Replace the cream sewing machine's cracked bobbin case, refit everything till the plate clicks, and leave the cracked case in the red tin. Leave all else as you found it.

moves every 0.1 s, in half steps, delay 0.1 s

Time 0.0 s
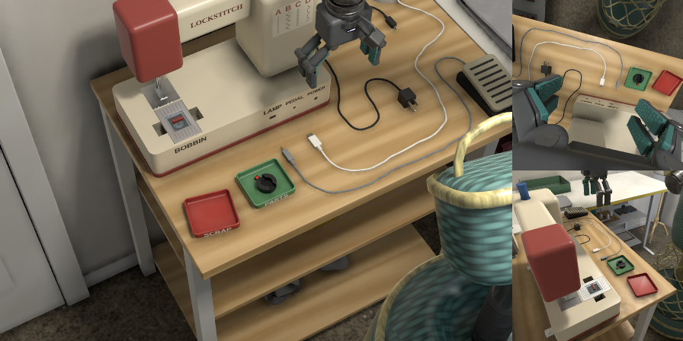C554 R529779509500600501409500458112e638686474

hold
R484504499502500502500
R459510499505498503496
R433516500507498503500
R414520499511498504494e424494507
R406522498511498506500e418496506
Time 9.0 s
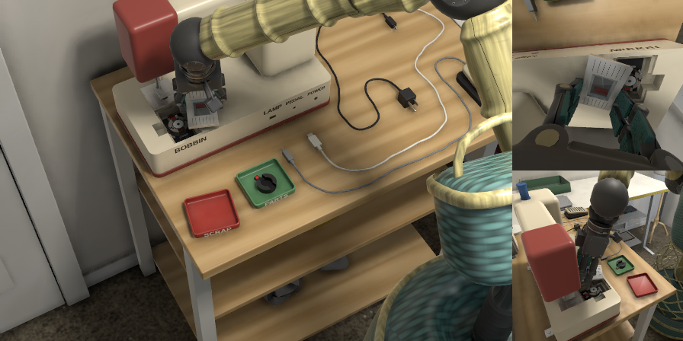C554 R466808519497594533400500492056e563691466

R537500524500534498500e494496489
R535502526500534498500e493500493
R531506525500532500500e491502495
R527508524500530500500e490504500
R517512515500520500500
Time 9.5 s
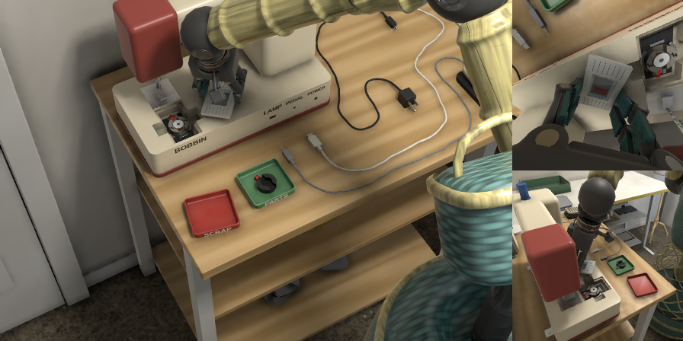C554 R476809526507594532403500523056e562689464

R507514507
R502510500
hold
hold
hold
R500500500500500500510
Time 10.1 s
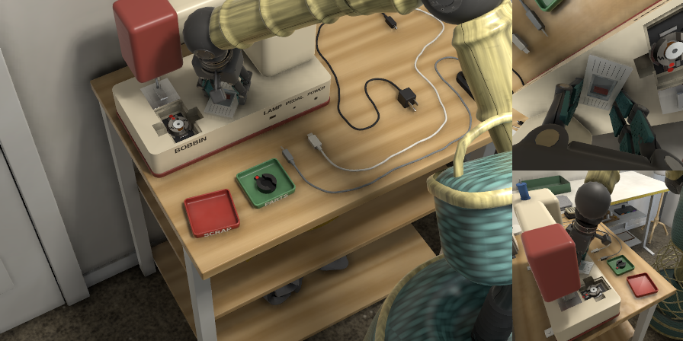C554 R477812528509594532404500529056e560690464

R500500500500500500509
hold
hold
R498488500
R498470498502502500500
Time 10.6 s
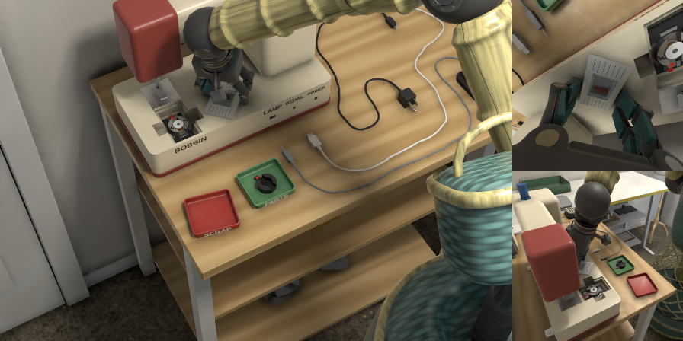C554 R477812528509594532404500529066e560690464

R492466489504512497500
R480478479506524497500
R471492473506530497496e448506460
R468498469508534497500e447512467
R470498469507536495492e457520487
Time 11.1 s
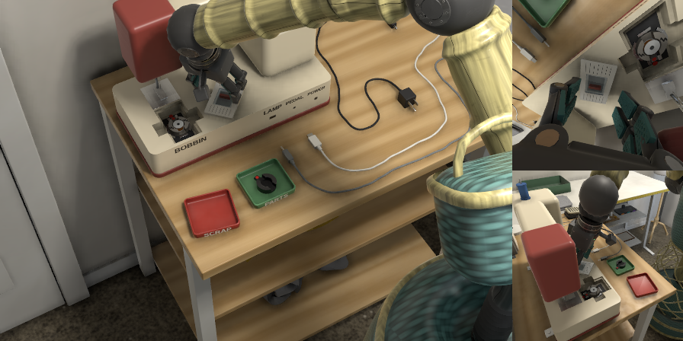C554 R473806524516593533410500543066e554689456

R468500469507536495500e467528508
R465504472507534495496e471536521
R465506474507534495500e469542530
R462506478505536493496e467550534
R458510481505536493500e464560537
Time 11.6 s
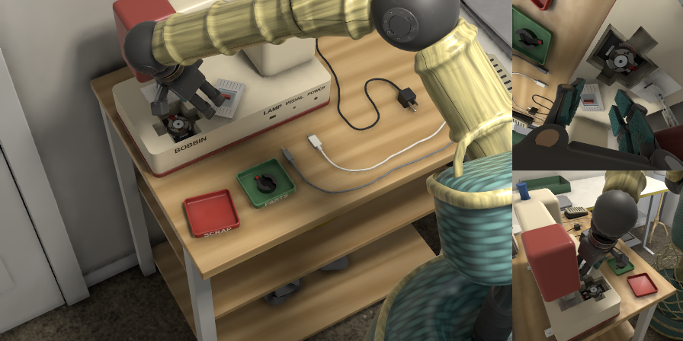C554 R464806516531590531430500571054e544697458

R461514485505532493494e460558527
R467512487503526493500e462550517
R476506492501518496500e476538516
R489504496502510498500e493524517
R498502498e502512514
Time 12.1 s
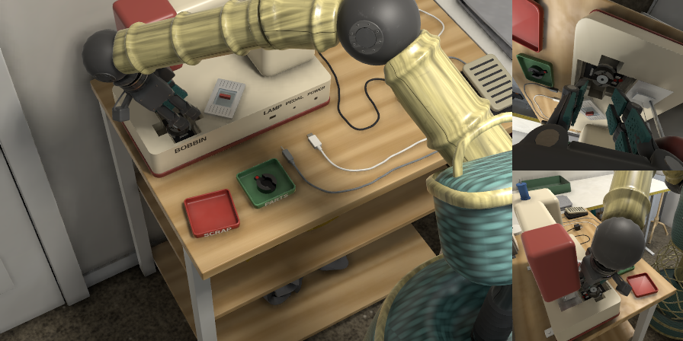C554 R455809512544587524452500587043e535711465

hold
R500500500
hold
hold
R502510500
R502520500500500502500
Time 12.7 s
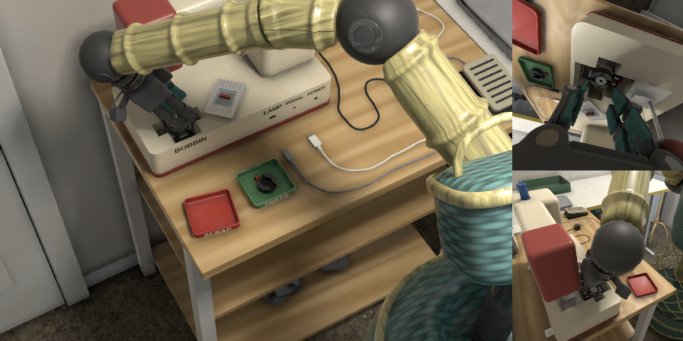C554 R455809512544586524453500588043e535713467

R502522500
R502516500
R500514498
R500512498
R500508500
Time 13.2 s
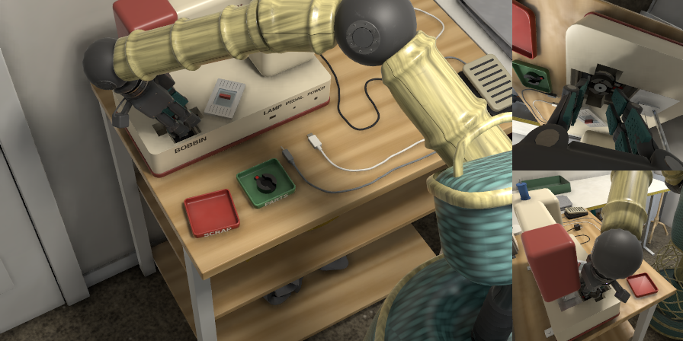C554 R455814512544587524453500588043e534714468

hold
hold
R500498498500500500489
hold
hold
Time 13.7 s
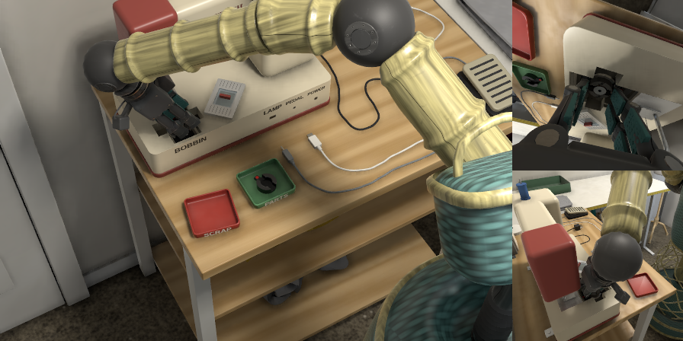C554 R455815512544587524453500588035e534714468

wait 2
R500494500500500500497
R500488500
R500482500
R502476498e506492501
R503468491e512484498
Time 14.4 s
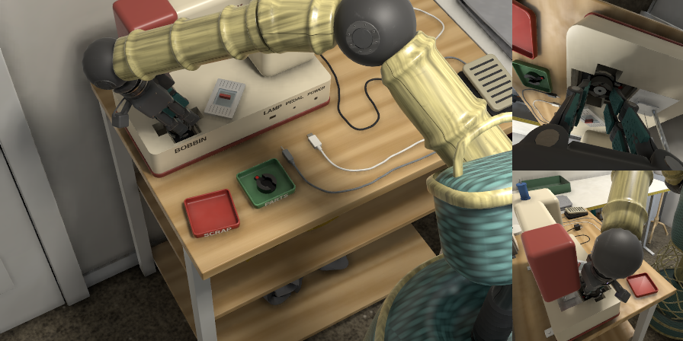C554 R455813512544587524453500588035e534713467

R507464483500496500500e516474489
R518474454500490500500e523458480
R530488426500484500500e529448470
R537500410500480500500e531444466
R538508404500480500500e528450465
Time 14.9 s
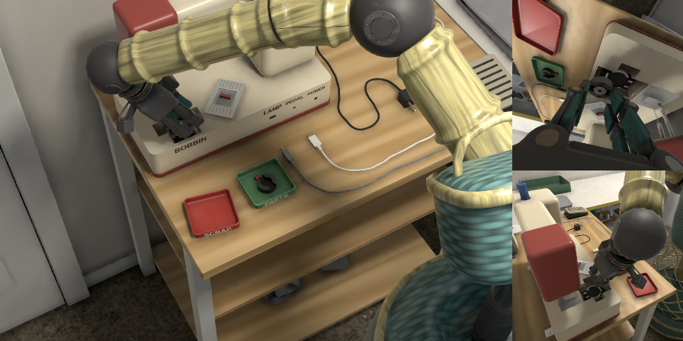C554 R459806502542587527447499585035e540704463

R537524408500482498500e519460468
R533540413498482498500e510474474
R529554422498484500500e500486480
R527556434498486500500e494496487
R520544452498490500500e498508511
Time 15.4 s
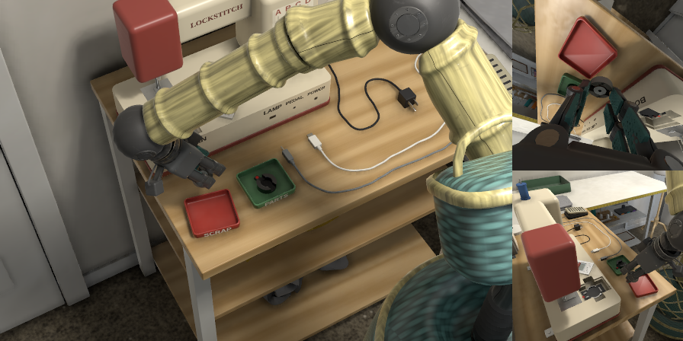C554 R468814478536586535432499573035e544694454

R511530468498494500500e504518532
R507518483e503516526
Re502506510
hold
hold
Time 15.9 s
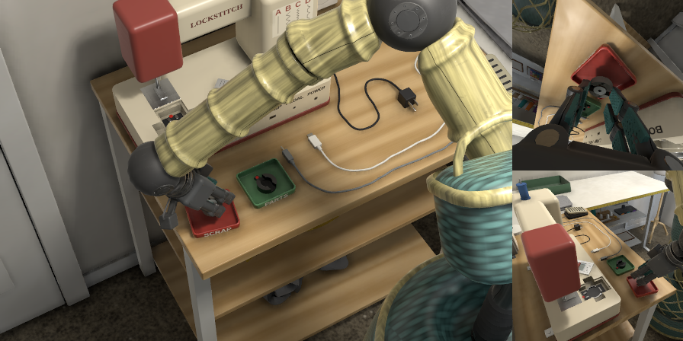C554 R471822470534587536428499570035e544697458

hold
R500514500
R500526500
R500524500e489514506
R500514500
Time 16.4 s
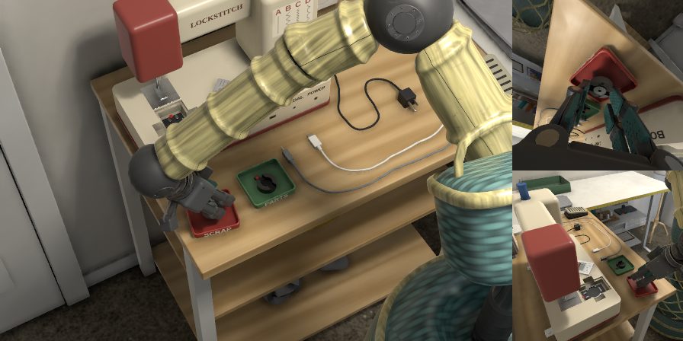C554 R471825470534587536428500570035e543698458

R500506498
R500502498500498500506
hold
hold
hold
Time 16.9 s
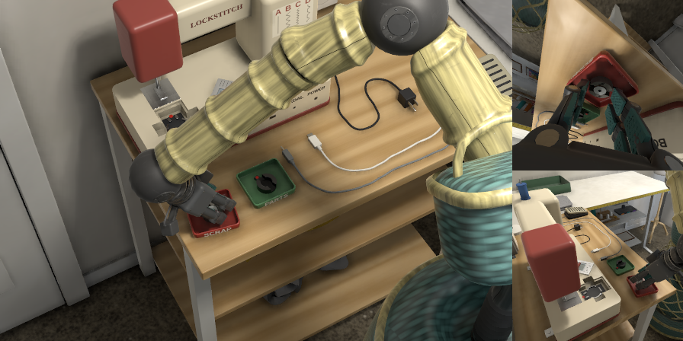C554 R471827470534587536428500569041e542699458

hold
R503498504
R507496507
R507496507
hold
hold
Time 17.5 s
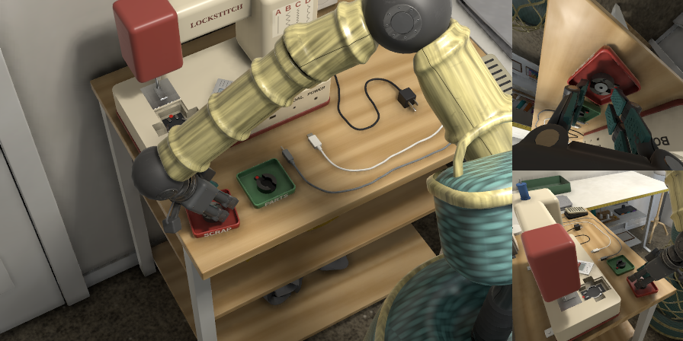C554 R472826471534587536428500569041e543698459

hold
R500500500500500500476
hold
hold
hold
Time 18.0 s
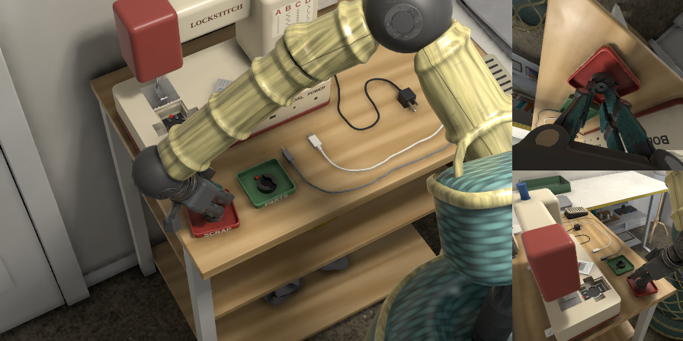C554 R472826471534587536428500569019e543698459

R502498500
R502496500
R500490500
R500482500
R507478505e513492504
R516476511e522488508
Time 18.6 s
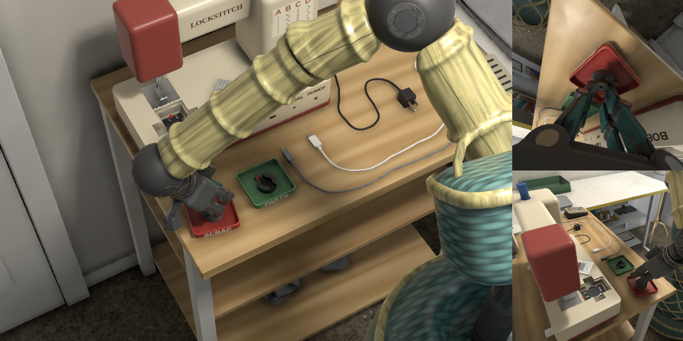C554 R472824471534587536428500569019e544697458

R539482524e537482512
R564490540e552480521
R580498551e562480528
R582502553e562482528
R569504545e551488524
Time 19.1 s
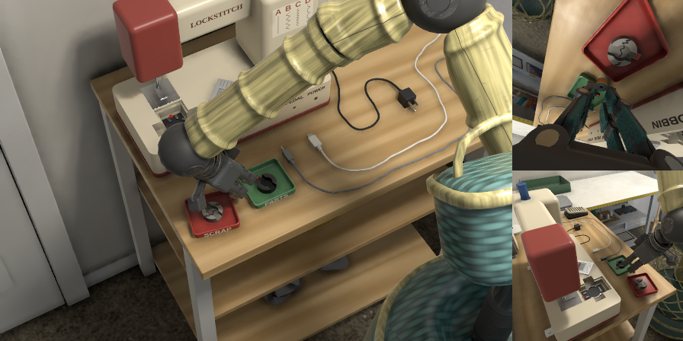C554 R485820479534587536428500569019e556692463

R550506532e535494516
R529506517e518498509
R514502508e507500503
R504500501
R500500500
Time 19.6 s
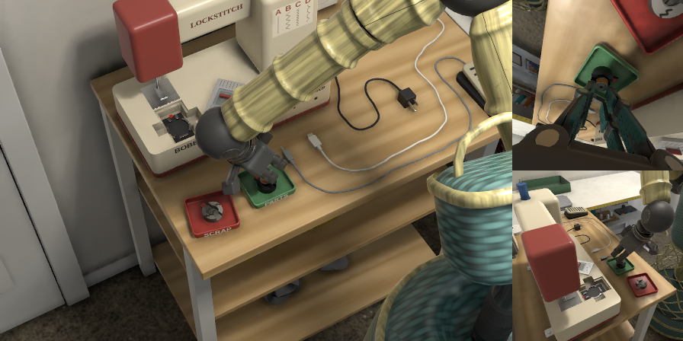C554 R498822487534587536428500569019e565690467

hold
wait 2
R500502500498500502500
R502506502491498508500
R505508503486498513500
R505508503486500513500
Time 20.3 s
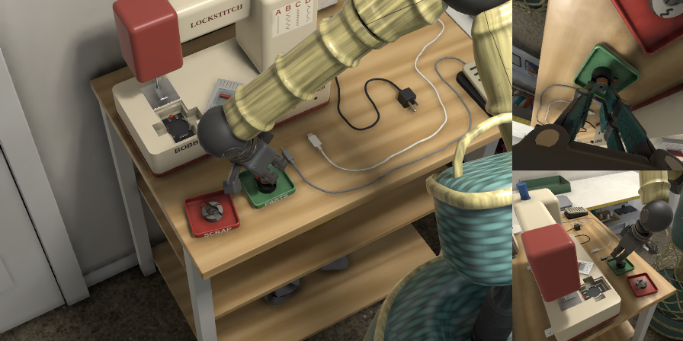C554 R498822487532589534427500569019e568690469

R503508504492500510500e530510531
R503504504e518508519
R502502502502500498500e496502499
R500504498508500490500
R495504495514500487500
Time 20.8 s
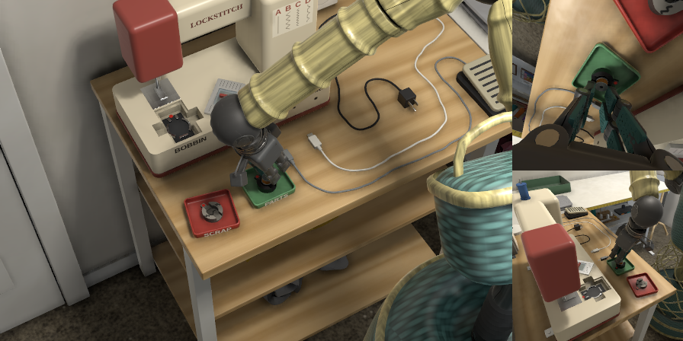C554 R499824488527592529427500568019e571692473

R495506493512500488500
R497506496509500492500
R500506500
R500506498502500498500
R500504498
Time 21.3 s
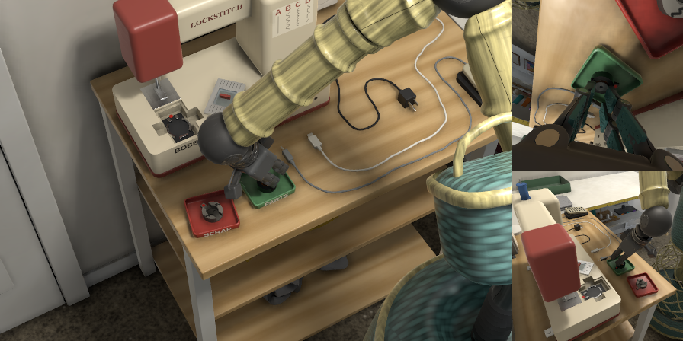C554 R498826487534587536427500568019e564691468

R498500500
R500500500
hold
hold
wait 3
R500500500500500500522
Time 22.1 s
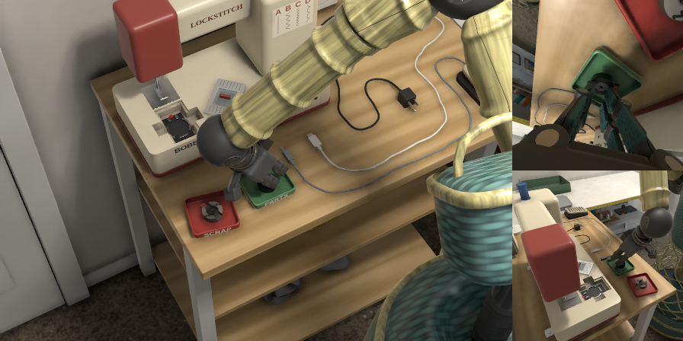C554 R498826487534587536427500568019e563692467

hold
hold
hold
R500500498
R495502495
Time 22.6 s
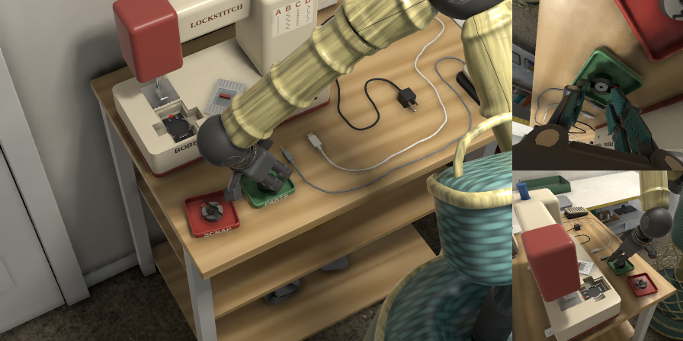C554 R498826487534587536427500568041e563692467

R494504491
hold
R498500498
hold
hold
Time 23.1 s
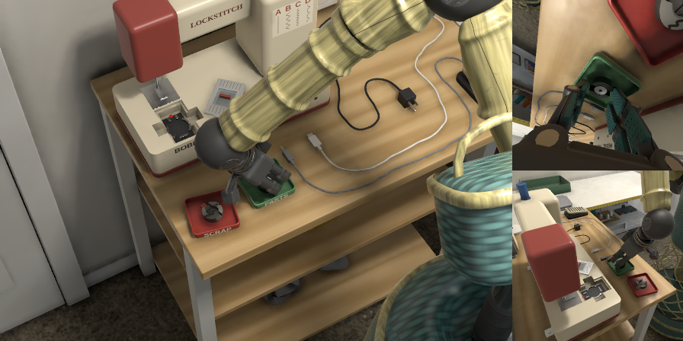C554 R497827486534587536427500568041e561692467

hold
R500500498502500500491
hold
R500500500
hold
R500498500500500500497
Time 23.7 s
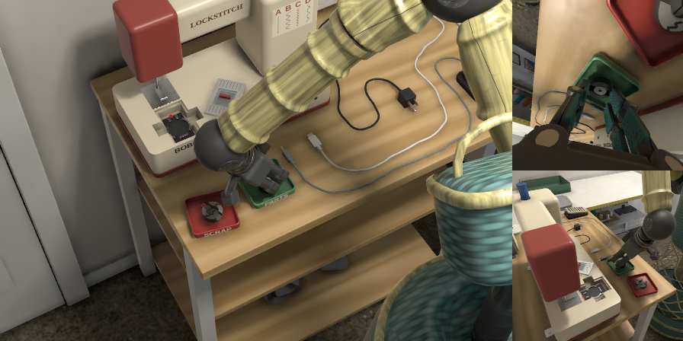C554 R497827486535586537427500568035e561692466

R500492500
R498478500
R496458501e522486498
R481448507500504500500e518490499
R457446522500510500500e498500498
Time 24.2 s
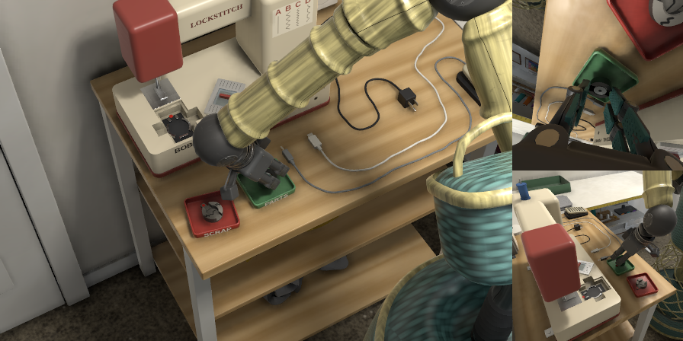C554 R496822486535586537427500568035e563690465

R436450531500516500500e478512500
R423452538500518500500e464520500
R418454541500520500500e453528500
R417460545500520500500e446536503
R417474549502518500500e440544506
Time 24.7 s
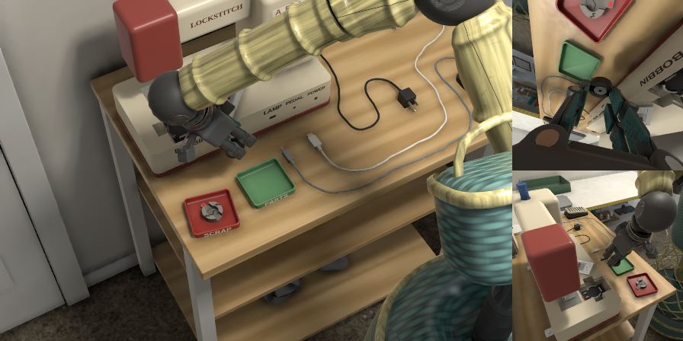C554 R479808494539586531438500578035e557694466

R420492553502516500500e437556509
R424506554502514500500e437562511
R434514550502512502500e441560510
R450522539502508502500e453552508
R473530521502504500500
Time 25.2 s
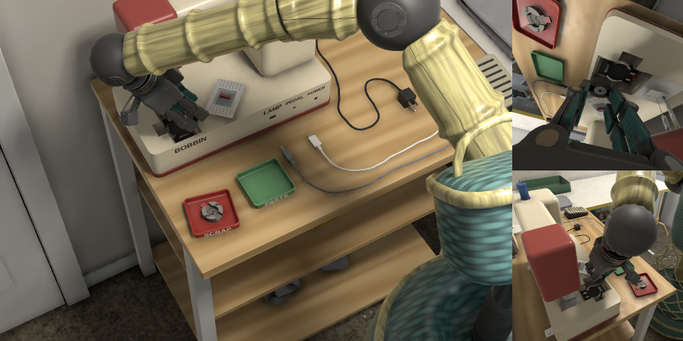C554 R458805508544586525451500587035e540709468

R491526508
R498516500
R500504500500500502500
hold
R500500502
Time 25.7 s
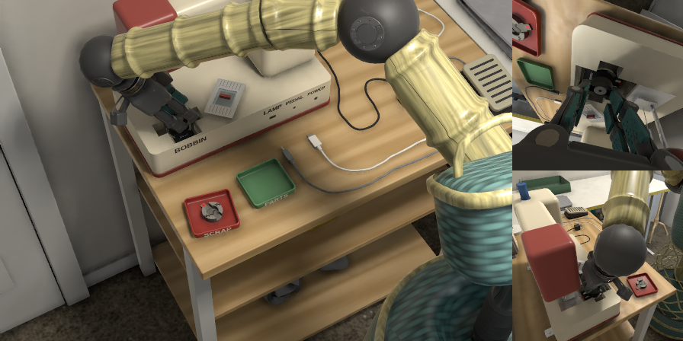C554 R455810511545586524453500588035e536714469

hold
hold
R500502500498498502500
R500506502497498507500
R502508502494498511500
R504510501494498511500
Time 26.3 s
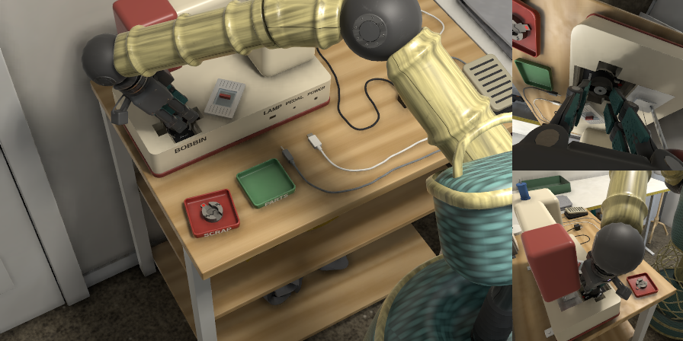C554 R455811512542588523452500588035e537714470

R502508502494498511500
R500508500
R502508500e506506511
R502506502502500498500
R502502502503500493500
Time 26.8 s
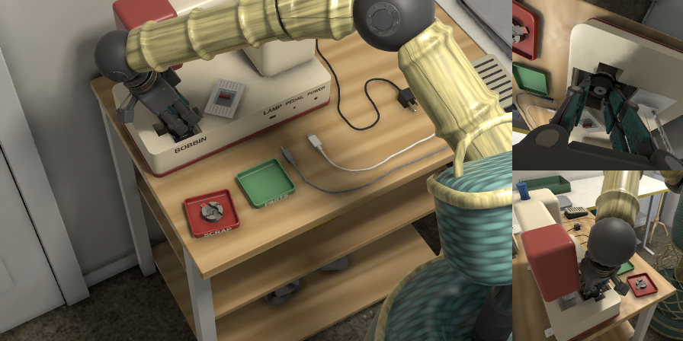C554 R455814512535591520451500587035e542713474

R498502498508500486500
R495504497509502484500
hold
R500504500
R502504500
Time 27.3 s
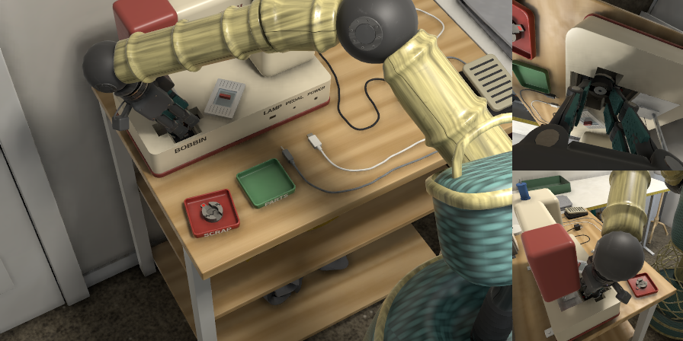C554 R455814512544587524452500588035e536716470

R500504500500502498500
hold
R500504500
hold
hold
R500500500
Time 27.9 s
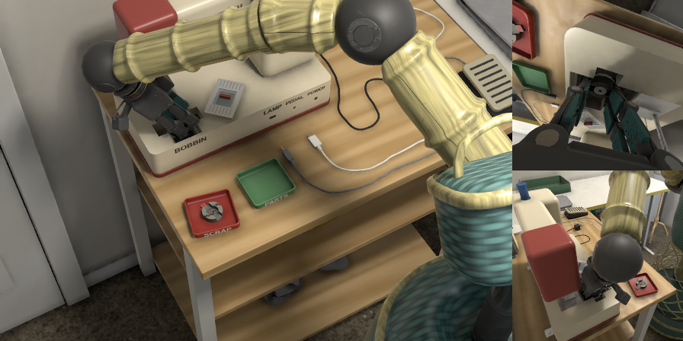C554 R455815512545586524452500588035e535716470

hold
hold
hold
R500500500500500500508
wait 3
R500498500
R500494500
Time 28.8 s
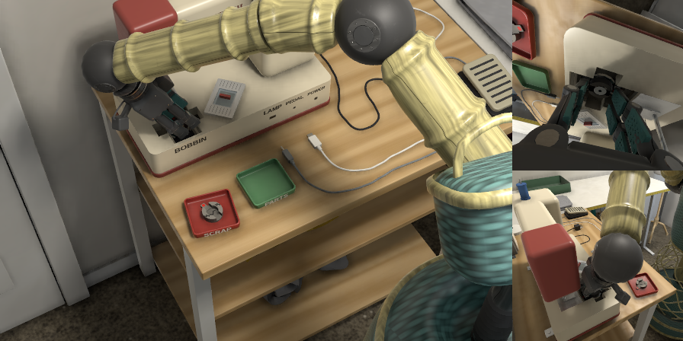C554 R455815512545586524452500588043e535716470

R500484500
R502462500500498500500
R507452503500494502500
R522462508499484504500e542464507
R535480512497472505504e558462518
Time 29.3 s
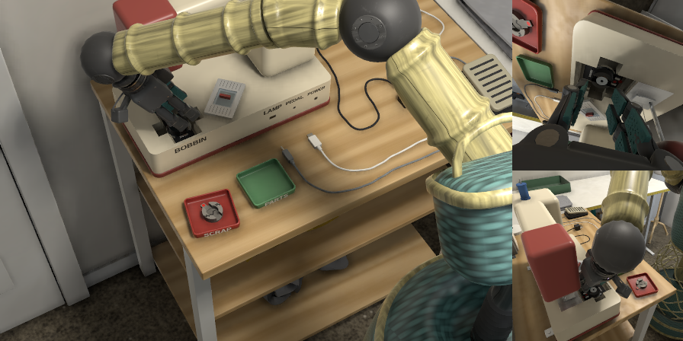C554 R455808512544587525451500587043e537712469

R540492517495466507500e565464521
R540496517495464507507e567468525
R540500519495464505500e568474529
R538502522493466505504e568480531
R535504524493466505500e567490535
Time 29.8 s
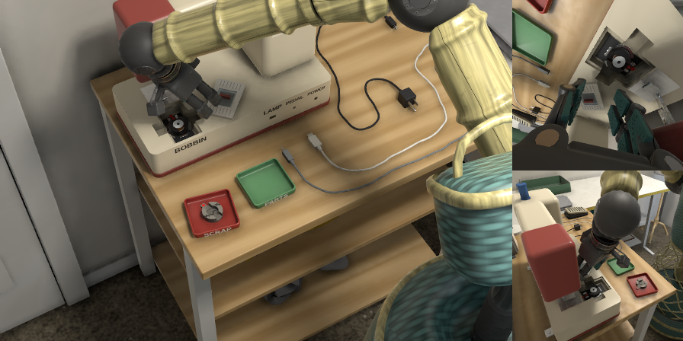C554 R466805517530590533426500567050e555703475

R533504529493464505504
R532504533492464503500
R530504531492466503507
R525506526492472503500
R518504521494478503500e544512529
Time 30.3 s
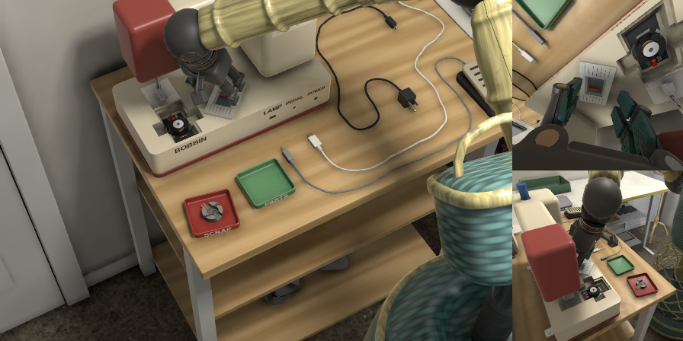C554 R475806525515593534408500539066e572702484

R510502512498486500500e526510520
Re510504508
R500500500500500500500
R500500500
hold
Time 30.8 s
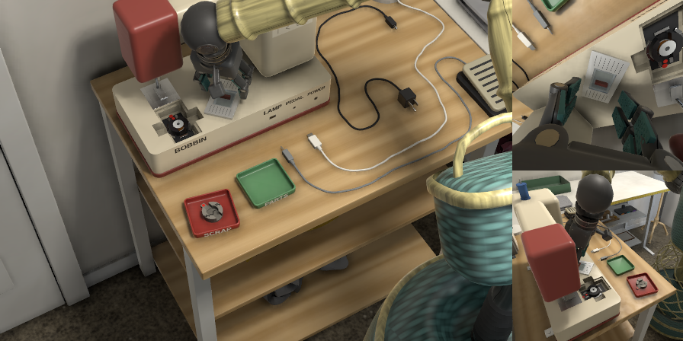C554 R477807527510594533404500529066e579703488

hold
R500508500
R500518500
R500520500
R500514500
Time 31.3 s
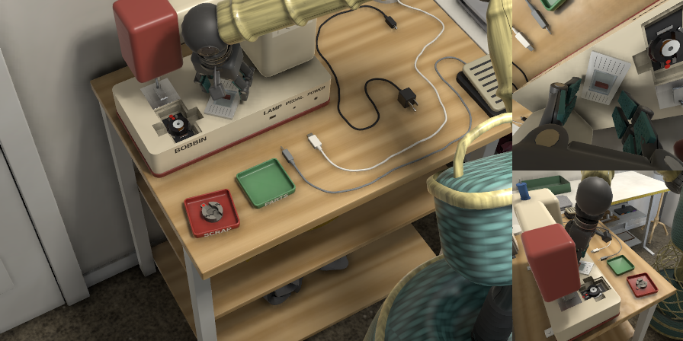C554 R478809528510594533404500529066e578704489

R500508500
hold
hold
R500498498500500500483
hold
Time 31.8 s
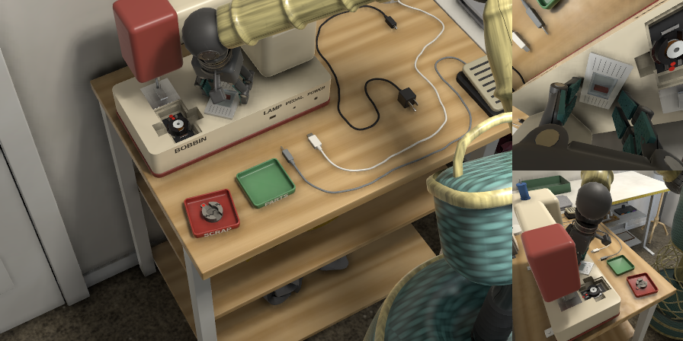C554 R478811528510594533404500529066e577705489

hold
hold
hold
R495488495500496498500
R490478490500488498500
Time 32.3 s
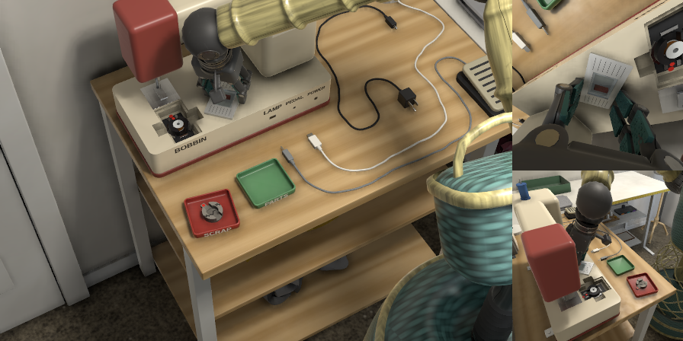C554 R478811528510594533404500529056e577704489

R480480481502478498500
R471492475502472498500e494502499
R467500473501468496500e490506502
R465502474502466498500e490506500
R465500474502466498500e490506500
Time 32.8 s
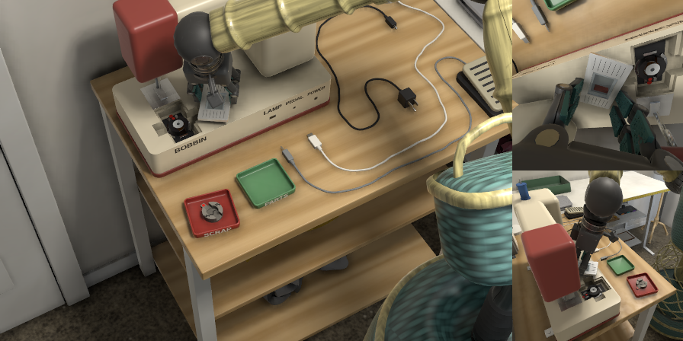C554 R471808523506593536400503508056e576704488

R463500476502466498500e490508502
R462500482502466498500e489508504
R461502485504466499500e489510506
R459502485504466499500e489512506
R461502485502468500500e487514504
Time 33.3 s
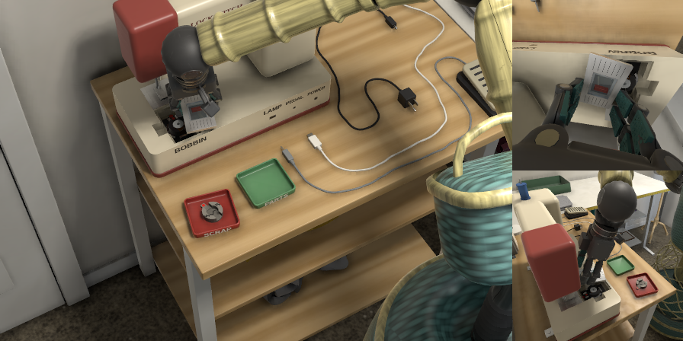C554 R461808517496592538403505476056e573706488

R463502486502472500500e489512504
R472500489502476500500e491510506
R483500493502484500500e494506503
Re498504502
R498500498
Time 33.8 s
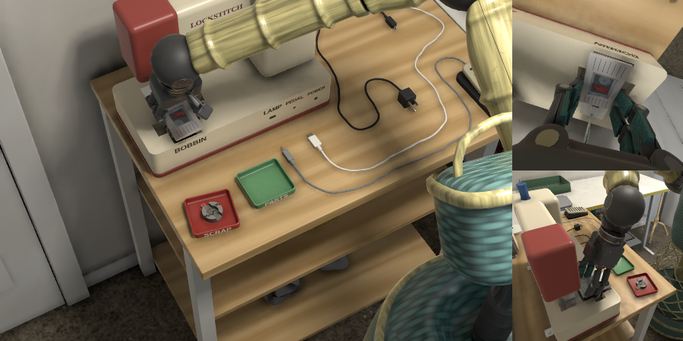C554 R453809514488592538412507454056e570709489

R500498500500500500500
hold
hold
R498504502
R496508503498500498500
R498508500
